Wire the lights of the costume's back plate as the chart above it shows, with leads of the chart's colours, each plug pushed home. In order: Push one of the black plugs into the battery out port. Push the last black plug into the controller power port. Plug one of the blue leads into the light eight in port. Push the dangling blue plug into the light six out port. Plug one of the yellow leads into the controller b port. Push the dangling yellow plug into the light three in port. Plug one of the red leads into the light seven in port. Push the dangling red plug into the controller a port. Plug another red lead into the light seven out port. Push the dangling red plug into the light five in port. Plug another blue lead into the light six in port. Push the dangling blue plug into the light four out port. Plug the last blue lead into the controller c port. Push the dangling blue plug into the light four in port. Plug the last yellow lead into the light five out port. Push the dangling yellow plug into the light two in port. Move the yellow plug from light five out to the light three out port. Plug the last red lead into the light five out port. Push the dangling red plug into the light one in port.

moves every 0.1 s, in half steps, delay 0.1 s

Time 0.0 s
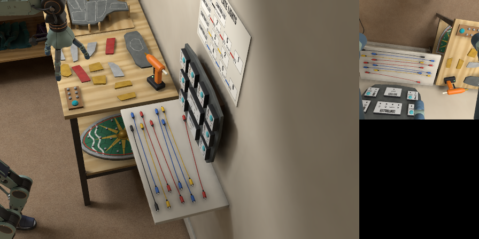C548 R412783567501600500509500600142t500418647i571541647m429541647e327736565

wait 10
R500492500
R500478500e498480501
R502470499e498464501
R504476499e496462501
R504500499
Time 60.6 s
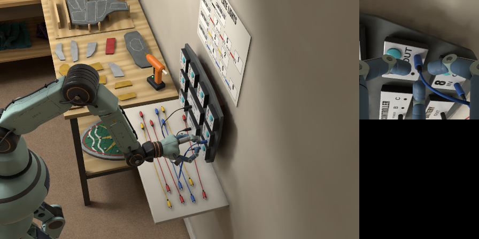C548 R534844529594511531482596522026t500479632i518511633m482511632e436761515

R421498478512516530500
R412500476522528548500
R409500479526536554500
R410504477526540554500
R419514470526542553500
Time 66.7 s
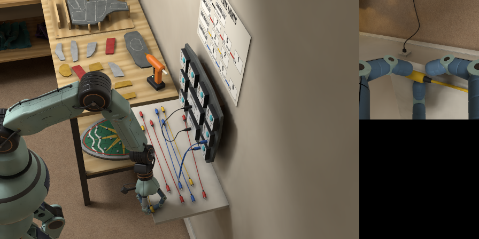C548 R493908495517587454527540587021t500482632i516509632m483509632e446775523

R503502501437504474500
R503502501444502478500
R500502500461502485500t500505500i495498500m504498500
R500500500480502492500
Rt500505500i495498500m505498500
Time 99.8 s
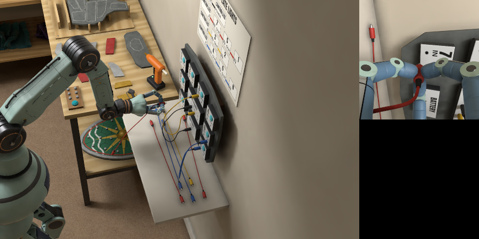C548 R503870605592518534531414459007t500489632i509506632m489507632e428774566

R545502508504508492500
R526500502t500515489i481488482m521488481
Rt500513491i483489485m519489484
Rt500512492i485490487m516490486
hold
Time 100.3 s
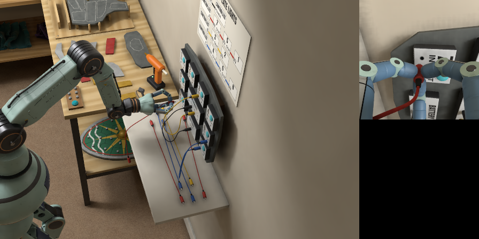C548 R511870607595512529524414455007t500489632i509506632m489507632e431781568

hold
R508502504503502489500
R515502506506504481500
R517502507504502486500t500513491i484490486m517489485
R515498506t500512492i485491487m516490487
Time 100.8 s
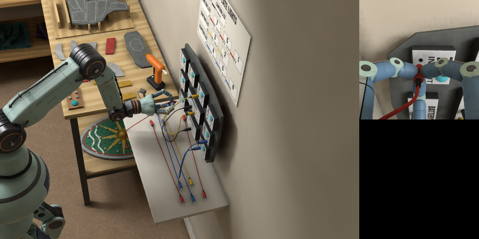C548 R513870607596503528517414453007t500489632i509506632m489507632e432785570

R516500503
R516500503
R518500504
R519500506t500513491i484490486m518489485
R521500506t500514490i482489484m520488483
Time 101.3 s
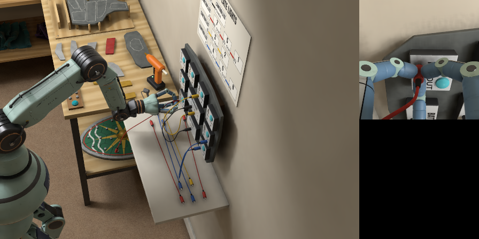C548 R517869608596502528516413453007t500489632i509506632m489507632e434788570

R523500507t500516489i480488482m521487481
Rt500516488i479487481m522487480
hold
hold
hold
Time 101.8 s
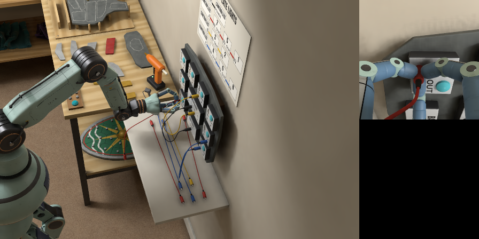C548 R518869609596502528516413453007t500489631i509506631m489507632e434788570

hold
hold
hold
hold
hold
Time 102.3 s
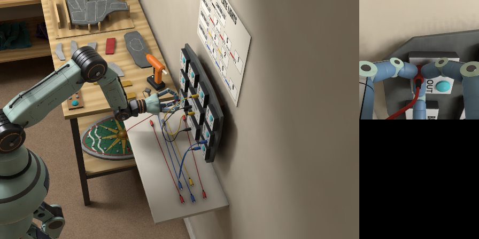C548 R518869609596502528516413453007t500489631i509506631m489507632e434788570

hold
hold
hold
hold
hold
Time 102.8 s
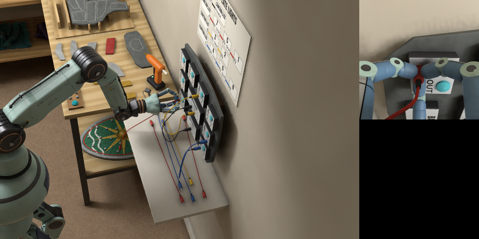C548 R518869609596502528516413453007t500489631i509506631m489507632e434788570

hold
hold
hold
hold
hold
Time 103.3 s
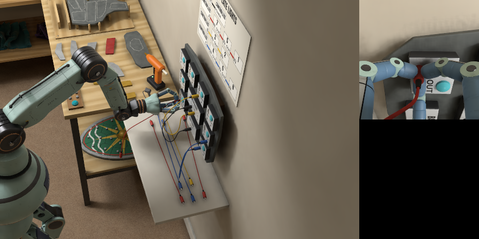C548 R518869609596502528516413453007t500489631i509506631m489507632e434788570

R509500503t500513491i483489486m519489485
R504500501t500505497i493495495m508495495
R503502501t500499500i501500500m499500500
R500502500t500497500i502502500m498501500
R496500499t500495500i504502500m496502500
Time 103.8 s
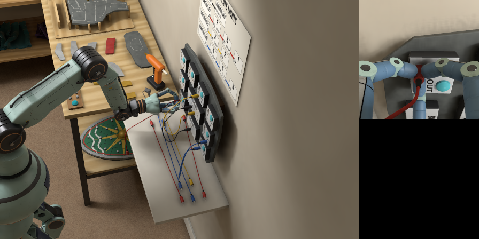C548 R518869609596502528516413453009t500488631i510506632m488507632e434788570

R489500497t500492501i507504500m494503500
R477500493i507503501m494503500
R465500488t500494501i506503501
R451498485497500505500t500495500i506503500m495502500
R437498481494498515500t500496500i504502500
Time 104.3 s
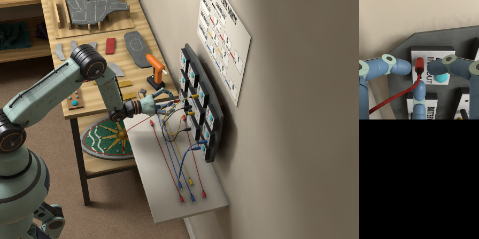C548 R512870607596503528516413453026t500479633i518511632m481511632e433786570

R428496480485494532500
R423496477477492552500m499501500
R420496474474490561500
R416500475474488563500
R409508473474484561500
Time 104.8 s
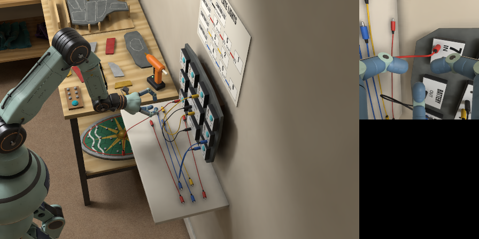C548 R491870601584544530553420470033t500476632i521512632m479512632e422764563

R408516471476484554500
R412532470475482544500
R419550472475482532500
R430570473474482523500
R443580474475482519500
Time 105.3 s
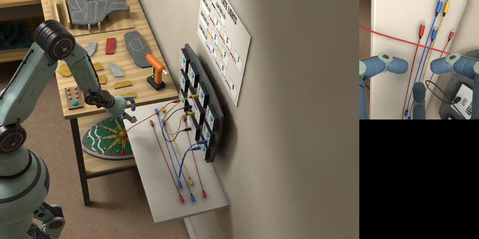C548 R467880593556579526582443497033t500476632i521512632m479512632e411749554

R453588478474482517500
R460592482475484514500
R470598487479484513500
R480602490483486512500
R490600495488492508500
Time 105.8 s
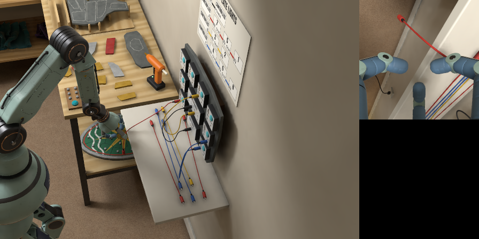C548 R456906587542590515587456522033t500476632i521512632m479512632e420762564

R495598497493496504500
R500586500497498503500
R503572501
R504554501
R504538501
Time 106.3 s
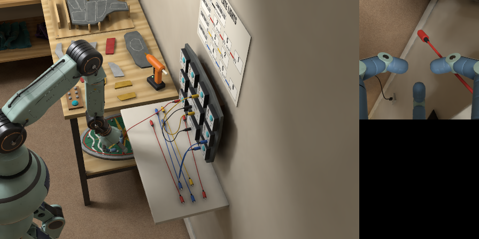C548 R455929587538592511588461527033t500476632i521512632m479512632e429784573

R502520499
hold
R500500500
hold
R501502502
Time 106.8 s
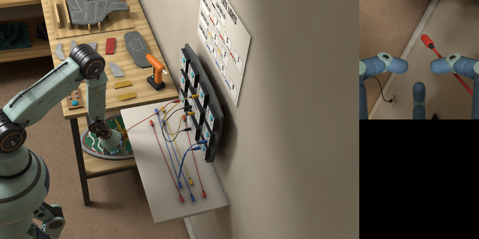C548 R456933587538592512588460527033t500476632i521512632m479512632e431789574

R499512517500502494500
R498524532501506489500
R504536537500506487500
R509540533500506487500
R511536520
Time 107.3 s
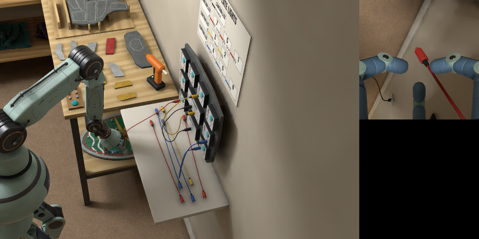C548 R457939593545589510586454523033t500476632i521512632m479512632e428796580

R511528509
R507516502
R503504501
hold
R500500500t500505500i496498500m504498500
hold
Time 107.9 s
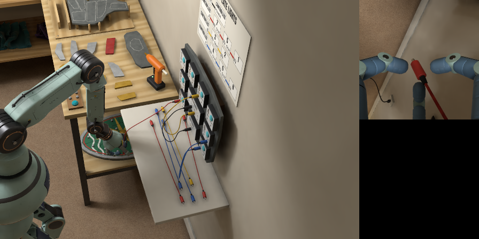C548 R459944596547588510585452522033t500476632i521512632m479512632e428803583

Rt500505500i496498500m504498500
Rt500503500i496498500m504497500
Rt500503500i496497500m504497500
Rt500503500i496497500m504497500
Rt500504500i496497500m504498500
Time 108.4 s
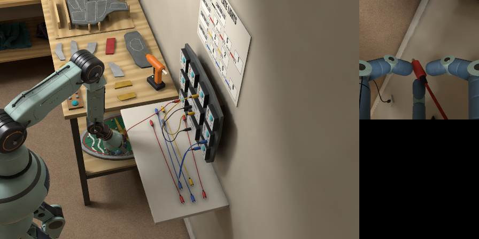C548 R459944596547588510585452522019t500482633i515509632m485509633e428803582

Rt500504500i496498500m504498500
Rt500504500i496498500m504498500
Rt500504500i499500500m501500500
Rt500500499i499500499m501499499
Rt500505495i490495492m510495492
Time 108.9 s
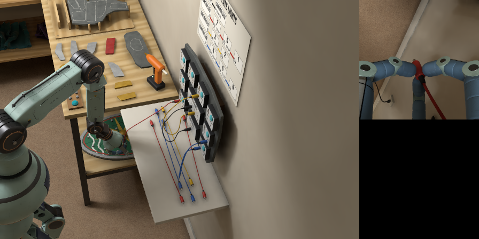C548 R459944596547588510585452522011t500487633i512507633m488507633e428803582

Rt500511491i482490485m518490485
Rt500516488i478487480m522488480
Rt500515489i480489482m521489482
hold
hold
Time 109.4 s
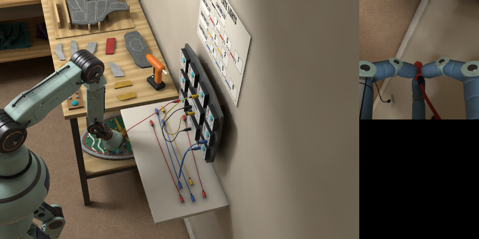C548 R459944596547588510585452522008t500488631i511506631m489505631e428803582

R491478499499500498500
R482454496
R479428494
R484410495
R491398497500498500500
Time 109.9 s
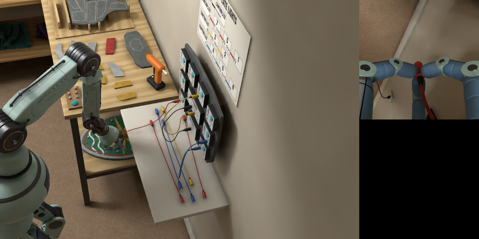C548 R455932595547587510585452522007t500488632i511506631m489505631e426794582

R495398497497492499500
R501396497492476496500
R507398496487458492500
R514404491481444487500
R521412487476440485500
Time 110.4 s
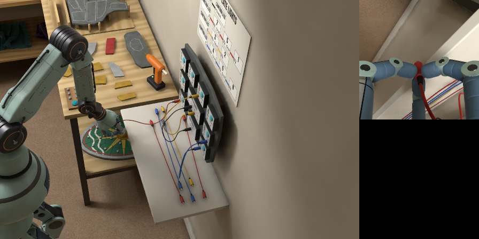C548 R455904594549586516574450544007t500488632i511506631m489505631e418767571

R528416482473438482500
R534420481474440479500
R537420477473442475500
R537424473472446471500
R539424472468446468500
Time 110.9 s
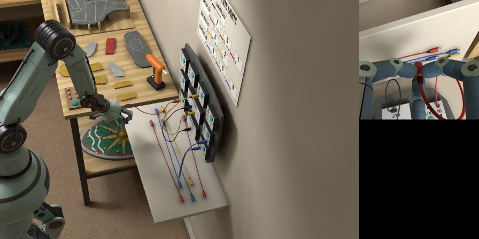C548 R463881588554580524526457586007t500488632i511506631m489505631e411750555

R539428470466448467500
R536428469465452463500
R534432470464454461500
R534436470463458459500
R537440471465462457500
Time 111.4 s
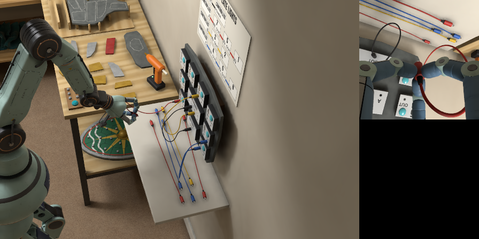C548 R474861580568568528472488595007t500488632i511506631m489505631e404740542

R541444476463466453500
R546450481461468452500t500515488i480489483m521490483
R553458489458470451500
R560468497458472451500
R565482506458476451500
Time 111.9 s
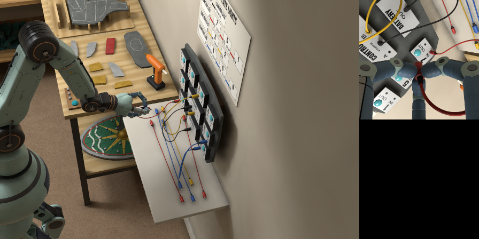C548 R487847575584545531450539578007t500488632i511506631m490506631e404739537

R567492512458478449500
R571500517460480448500
R571502519465484451500
R570504521474490460500
R563504519487496473500
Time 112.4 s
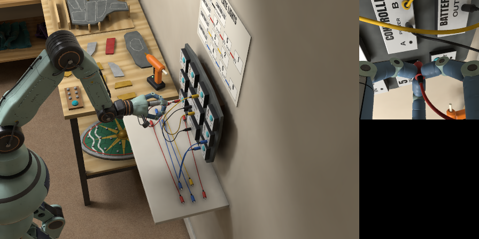C548 R506844579592516536467582547007t500488632i511505631m490506632e421751543

R551502515497498484500
R539500510
R521500508t500516487i478488480m522488480
hold
R500500500
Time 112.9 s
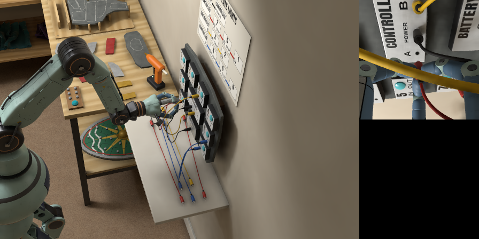C548 R517844583593508537475586544007t500488632i511505631m490506632e428759545

hold
hold
R509502501500502500500
R520502504500504500500
R521500506
R518498504
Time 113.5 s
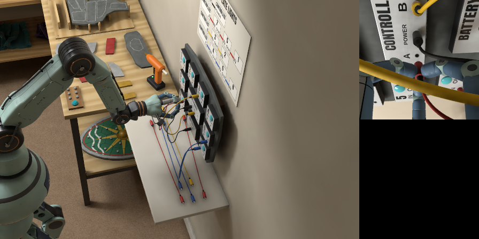C548 R519845583593509535475586544007t500488632i511505631m490506632e429760546

R514500504
R514500504
hold
R504500501
hold
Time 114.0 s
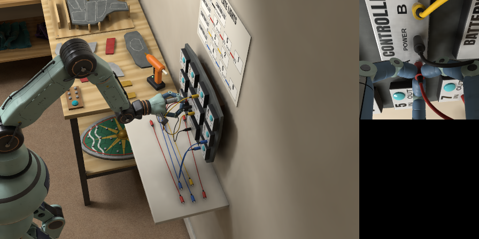C548 R522844584593509535475586544007t500488632i511506631m490506632e430761546

hold
hold
R507500502
R511500503
R514500504
R518500504
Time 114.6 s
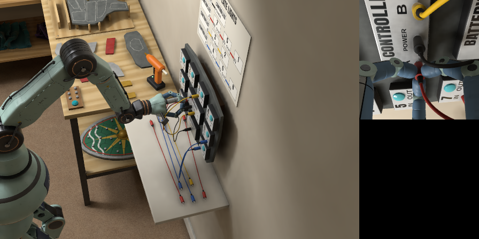C548 R522844584593509535475586544007t500488632i511506631m490506631e430762546

R521500506
R523500505
hold
hold
hold
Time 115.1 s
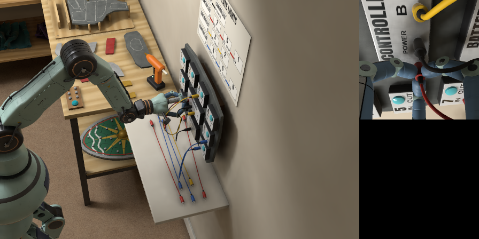C548 R524844584593509535475586544008t500489631i511506631m490506631e431762546

hold
R509500501t500516488i478488481
R503500501t500513491i481490485m518490485
R500500500t500503496i492496494m507496494
R497500499t500493501i504503500m496503500
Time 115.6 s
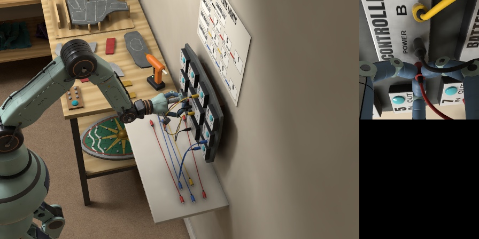C548 R524844584593509535475586544007t500489632i511506631m490506632e431762546

R495500497t500491501i507505501m492505501
R487500494t500490502i508506502m492506502
R474500492t500495501m494504501
R463498491t500497500m496502500
R449500487499500504500m498501500
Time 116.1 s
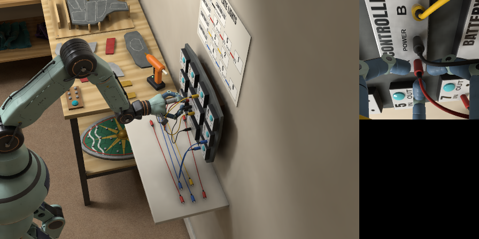C548 R521844583593509535475586544026t500479633i518511633m482511633e430761546

R435500481499500509500i501500500
R418500476501500521500
R406500472502500533500
R401502469506502542500
R404506464510506549500
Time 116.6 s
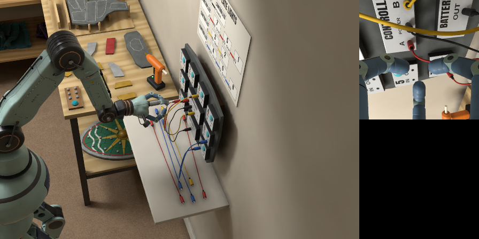C548 R502845578591522535463581545029t500477632i520511633m480511633e419750542

R424516447511514551500
R446528425510522549500
R471536411509530547500
R488536407508534544500
R496538404507536542500
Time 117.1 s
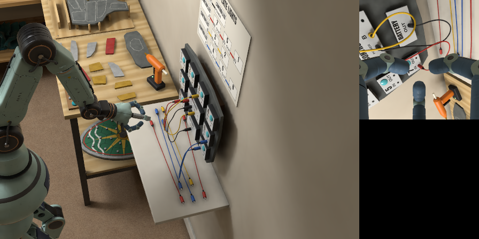C548 R484852561578556526441555560029t500477632i520511633m480511633e403737531

R499538401507540542500
R504538404509542539500
R506540403511544539500
R510540404510544537500
R516540402508546537500
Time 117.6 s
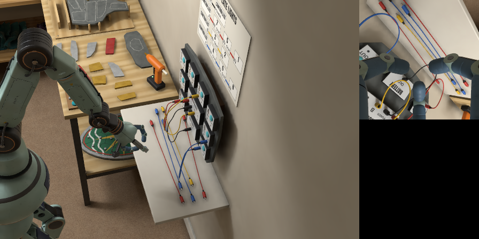C548 R483863535558581507452527583029t500477632i520511633m480511633e404737525

R516540402510546537500
R517540398510548537500
R519544397509548535500
R520546401509546533500
R522552408509544533500
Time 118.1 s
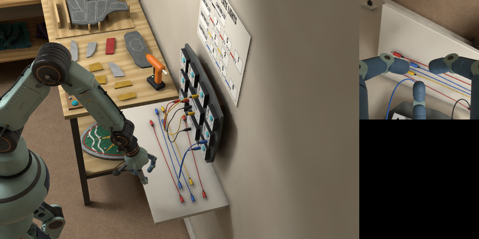C548 R487874509528596497487507599029t500477632i520511633m480511633e418745516

R527558417508542531500
R537570439506534525500
R546580460504524520500
R555578488503510509500
R564570510
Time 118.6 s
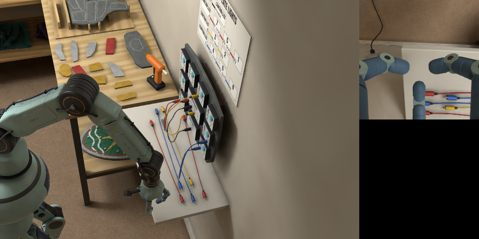C548 R495892489501600499520500598029t500477632i520511633m480511633e438765505

R566548522
R563530524
R552514519499498498500
R538506513
R521500508
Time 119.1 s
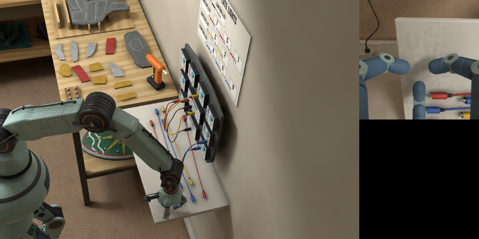C548 R511903494500600500520500598029t500477632i520511633m480511633e449783506

hold
hold
hold
R509500516
R520502529500502500500
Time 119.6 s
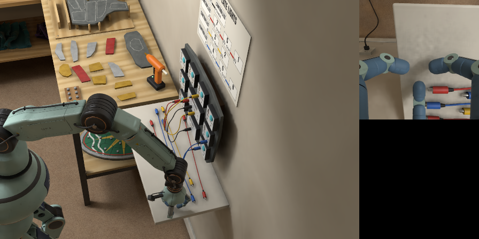C548 R514903495500600500520500598029t500477632i520511633m480511633e450784506

R526502540
R526504542
R526508542
R522512535
R513518521
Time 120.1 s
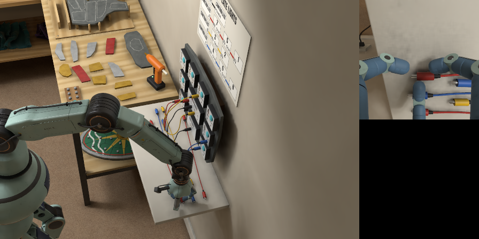C548 R520904505500600500521500598029t500477632i520511633m480511633e452789512

R504518507
R500514500
hold
hold
Rt500505500i495498500m503498501
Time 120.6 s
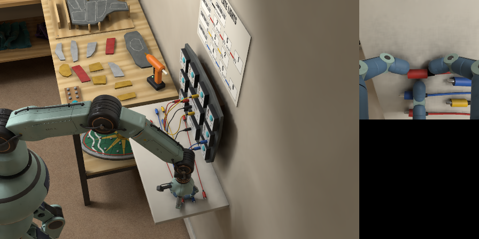C548 R522907507501600500521500598029t500477632i520511633m481511632e453792513

hold
Rt500505500i495497500m503498501
Rt500504500i495497499m504498500
Rt500503500i495497500m503498501
R500504500t500503500m503498501
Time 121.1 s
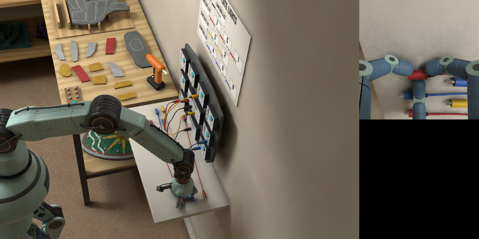C548 R522907507501600500521500598017t500483632i514508633m486509632e453792513

Rt500500499i499499499m500499500
Rt500502497i496498496m503498497
Rm504498497
Rt500502498
Rt500502499i496499498
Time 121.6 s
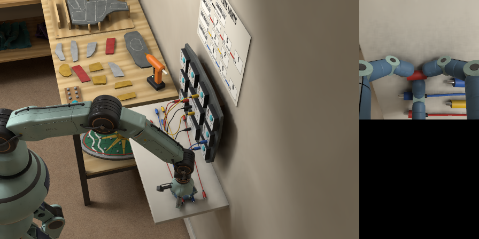C548 R522907508501600500521500598014t500484632i513506632m486507632e453792513

Rt500501500i497500499m503499498
Ri498501499
R499500498i497500499m504499498
R496498482
R491494461500502500500i498501500m503499499
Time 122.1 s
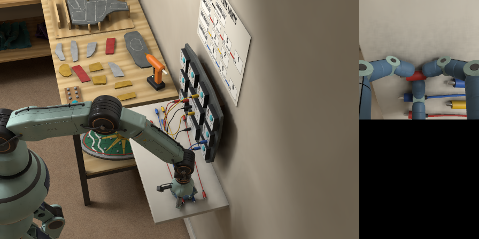C548 R522908507500600500521500598014t500485632i512507632m486507632e453793513

R469494451
R443496449
R424498462500502500500i498500499m504499498
R415500479
R417502491
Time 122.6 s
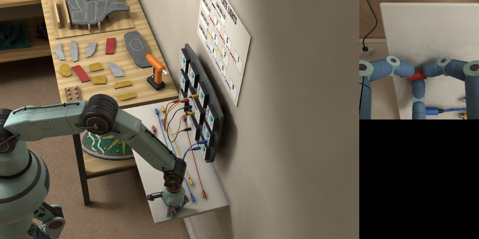C548 R511907496501600500522500597014t500485632i512507632m486508632e450784507

R432504497
R449506498t500499500
R465508497498502501500m503499498
R483506499493502498500t500500501i499500500m501500499
R492504501486500496500t500500499i501500500m499500500
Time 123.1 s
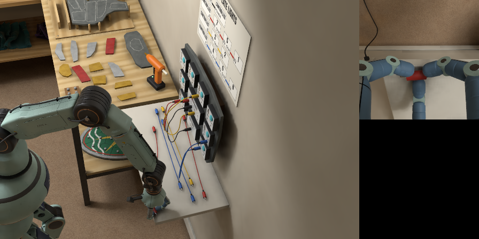C548 R495908494501600500523500597014t500484632i512507632m486508631e445775506

R496504501477500493500t500498500i503502501m497502501
R498502501467500490500
R501502502464500487500t500498500
R501500504461500485500i502501500
R501500504460502486500t500499500i502501500
